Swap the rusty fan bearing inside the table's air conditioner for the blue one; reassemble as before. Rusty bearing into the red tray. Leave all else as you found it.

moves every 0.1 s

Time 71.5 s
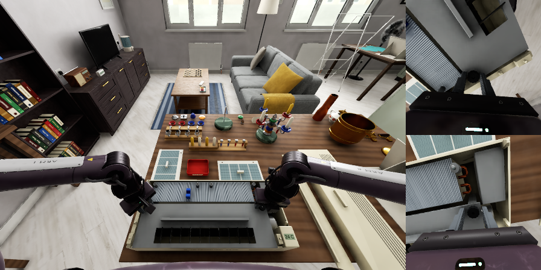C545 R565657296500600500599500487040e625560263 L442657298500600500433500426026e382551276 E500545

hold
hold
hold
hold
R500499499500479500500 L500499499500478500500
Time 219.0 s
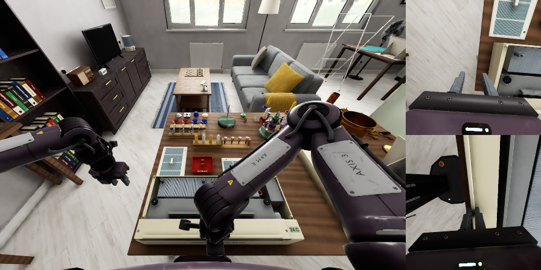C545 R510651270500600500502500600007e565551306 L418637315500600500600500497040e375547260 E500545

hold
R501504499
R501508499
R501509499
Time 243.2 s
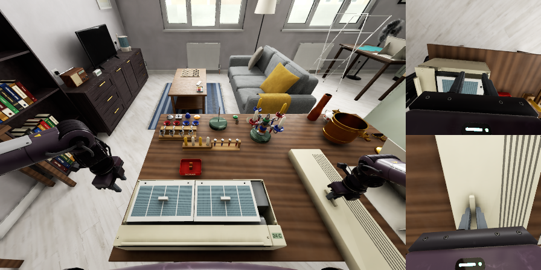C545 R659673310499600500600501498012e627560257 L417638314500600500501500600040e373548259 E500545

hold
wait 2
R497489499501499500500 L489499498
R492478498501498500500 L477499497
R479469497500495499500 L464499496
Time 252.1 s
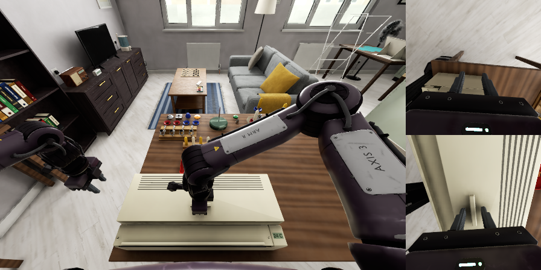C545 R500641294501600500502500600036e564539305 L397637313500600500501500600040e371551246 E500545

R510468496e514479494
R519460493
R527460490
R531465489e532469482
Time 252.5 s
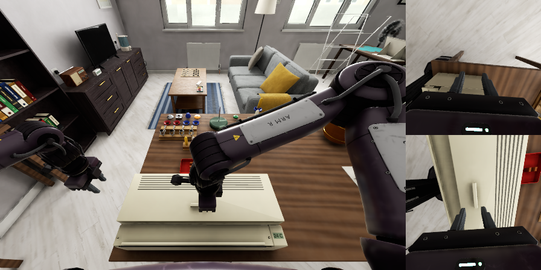C545 R507626291500600500502500600036e574529301 L397637313500600500501500600040e371551246 E500545

R526473491e527471482
R518480493499500500500e519484486
R509490496
hold
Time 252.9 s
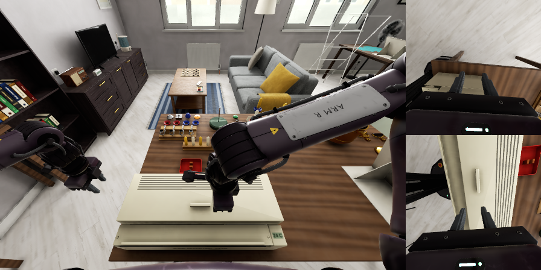C545 R514617289500600500502500600036e583520295 L396637313500600500501500600040e371551247 E500545

R501500499
hold
hold
hold
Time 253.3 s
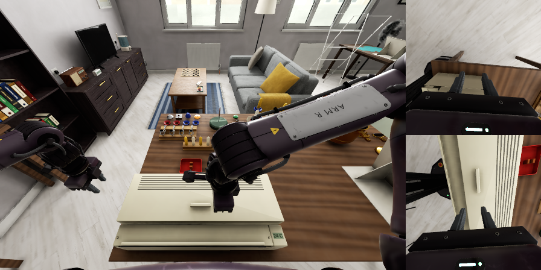C545 R515617289500600500502500600036e583520295 L397637313500600500501500600040e371551246 E500545

hold
hold
hold
hold
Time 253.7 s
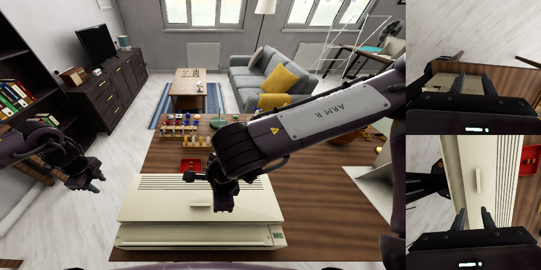C545 R515617289500600500502500600036e583520295 L397637313500600500501500600040e371551246 E500545

hold
hold
hold
hold
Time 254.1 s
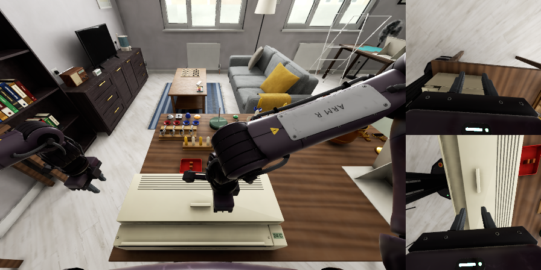C545 R515617289500600500502500600036e583520295 L397637313500600500501500600040e371551246 E500545

done
